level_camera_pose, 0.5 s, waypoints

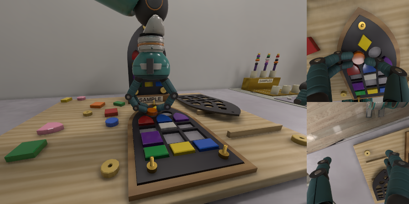R 314 49 165, 0 100 0, -100 0 6, 126, tips 0 -75 146, 12 74 147, -12 74 147. L -5 122 294, 0 100 0, 100 0 -5, 22, tips 0 22 130, 12 -17 131, -12 -17 131. Base. Camera 980, 0 31 95, 100 0 0
R579512291500600500400500506126t500500500i500500500m500500500 L499531324500600500600500495022t500500500i500500500m500500500 B500500500

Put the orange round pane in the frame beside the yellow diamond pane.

L498531324500600500600500495008t500491496i500506497m500508496
